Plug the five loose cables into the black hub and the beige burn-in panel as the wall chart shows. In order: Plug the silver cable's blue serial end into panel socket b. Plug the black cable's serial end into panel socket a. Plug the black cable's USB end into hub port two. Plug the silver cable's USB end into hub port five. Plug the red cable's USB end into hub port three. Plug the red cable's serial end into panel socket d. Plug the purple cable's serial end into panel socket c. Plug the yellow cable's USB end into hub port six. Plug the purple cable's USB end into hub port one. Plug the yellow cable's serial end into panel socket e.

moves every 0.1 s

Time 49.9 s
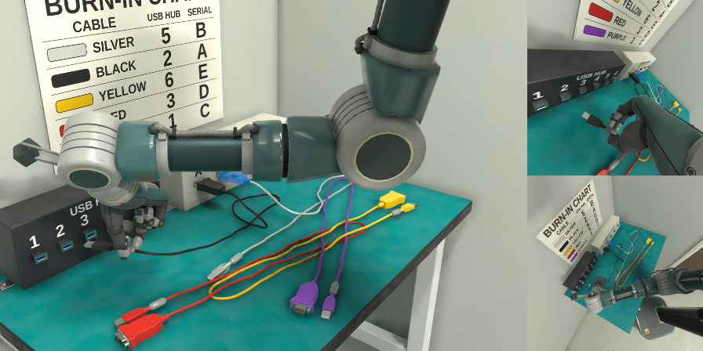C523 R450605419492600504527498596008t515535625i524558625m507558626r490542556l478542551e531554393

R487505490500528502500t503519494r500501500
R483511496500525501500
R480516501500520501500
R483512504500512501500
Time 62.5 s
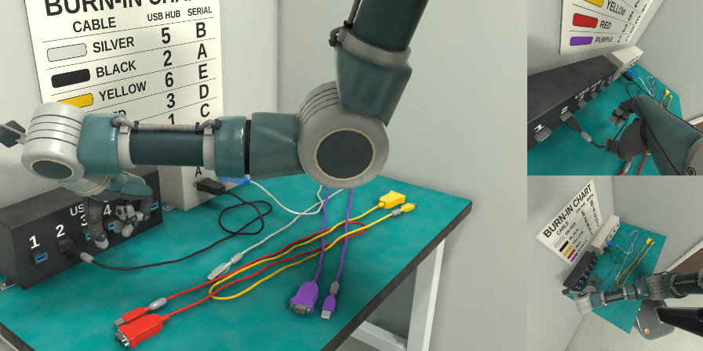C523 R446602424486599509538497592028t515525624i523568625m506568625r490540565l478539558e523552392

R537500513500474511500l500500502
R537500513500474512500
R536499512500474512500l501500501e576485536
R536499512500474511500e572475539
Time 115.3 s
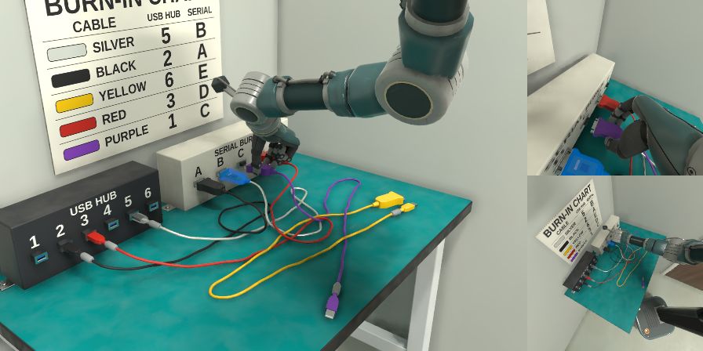C523 R501611508479596520564498577024t515527624i524566626m507566625r490543556l478541551e552543422

R498499500500503501500
R496499501500504502500
R496499502500503501500
R497499501
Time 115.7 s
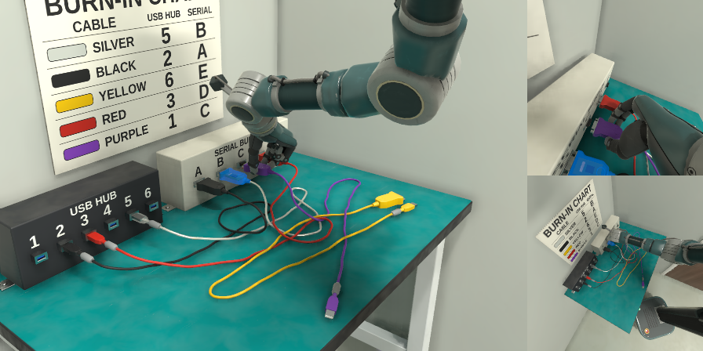C523 R499611509478596520567499574024t515527624i524566626m507566625r490543556l478541551e550543422

R498499501
R498499501
R496498502500501500500
R494499503
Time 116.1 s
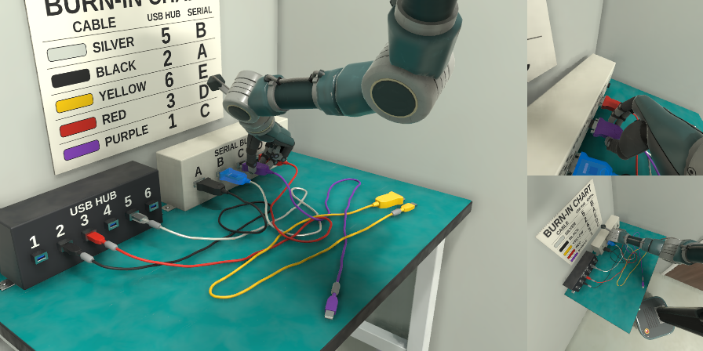C523 R498611510479596520568499573024t514527624i524566626m507567625r490543556l478541551e548543423

R493499504500502501500t503518495i498489497m500493497
R491499504501503501500t505520494i498488497m500492497
R489498505501503501500t507522493i498487496m499490496
R488498505
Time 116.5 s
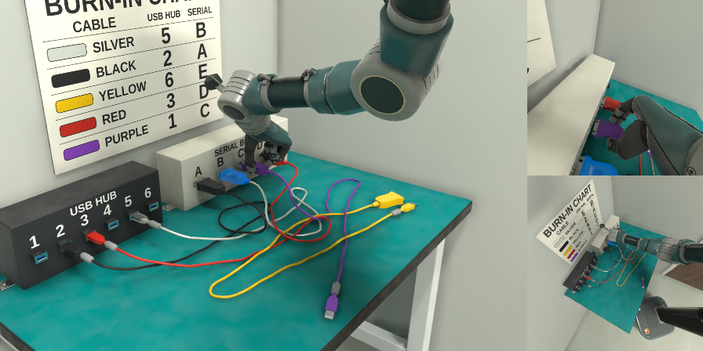C523 R497611511480596521571499571023t511528624i524566626m507567625r490543556l478541551e544542424

R489498504500501501500t509522494
Rt510522494
hold
R493498503501499501500
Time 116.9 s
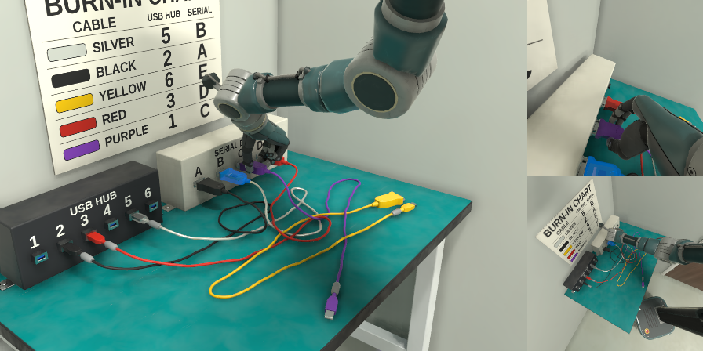C523 R496611511481596521572500569023t511528624i523566625m506567625r490543556l478541551e542542425

hold
Rt511522493
hold
Rt506522494i499488497m500491497
R492499503t505520494i499489497
R494499502t502509498i500495499m500496499
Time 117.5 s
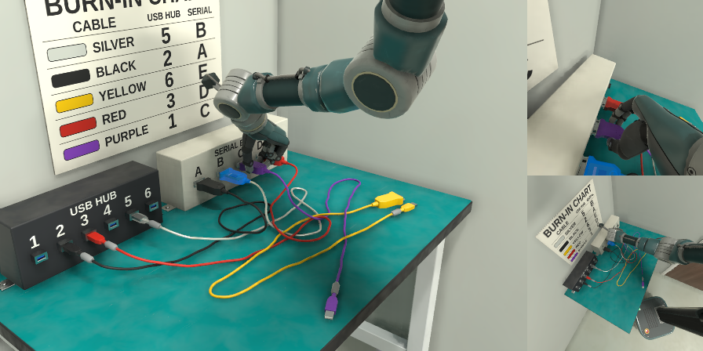C523 R496611511481596521572499570023t510528624i523566626m505567625r490543556l478541551e542542425

R497499499t501500500i500500499m501500500
R499499498t501499500i500501500m500501500
R500499497t502498500i500501500m500501500
R501498496t502498500i500501500m500502500
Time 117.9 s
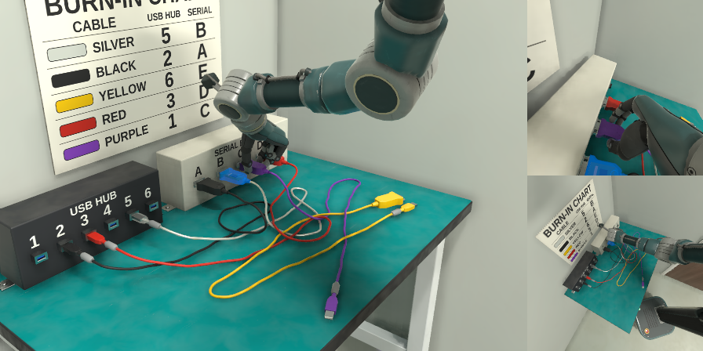C523 R496611511480596521571500570027t510526624i523568626m506569625r490543556l478541551e543543424

Rt501496500i500503500m500503500
R501496497t502493500i500506499m500507499r500498503l500500503
R502494497t503495501i500506500m500506500r500497504l500499503
R506488495t503497500i500503500m500502500r500499505l501498506
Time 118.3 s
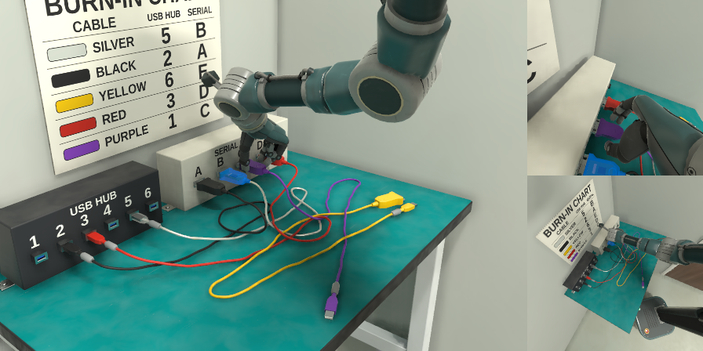C523 R496609510480596521571500570040t513520624i523574625m506576625r490541559l478541553e545543423

R510482493500501500500m500498500r500499503l500499503
R517482489501507500500t501500500r500500502l500500503
R524488485502515501500r500500502l500500502
R529495482503522501500r500500502
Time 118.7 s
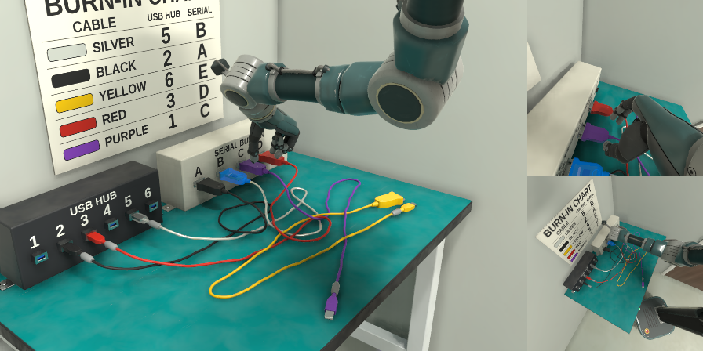C523 R503603506481595525578499562040t515519624i523575625m506574625r490541562l478540557e551545420

R532498481503527501500r500500502e501507487
R534500481503528501500r500500502l501500501
R535500481504529501500r500500502
R534500481504529501500
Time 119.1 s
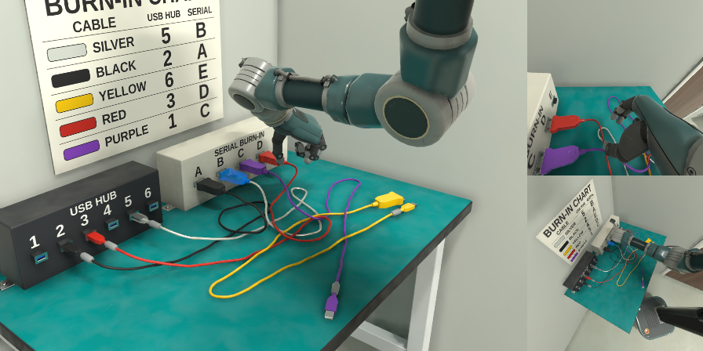C523 R518603499492593535596499527040t515519624i523575625m506574625r490541565l479540559e552548413

R533500481503529501500l500499501
R533502482501528501500r500500501
R533504483498527502500
R533506485493526504500
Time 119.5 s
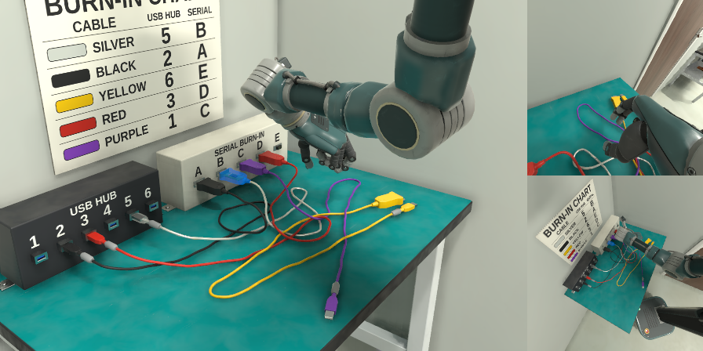C523 R532603492505593537599501486040t515519624i523575625m506574625r490540566l479539560e549551408

R532508485489525506500e495496509
R531509486488525506500
R532509486487525506500
R532510486487524507500
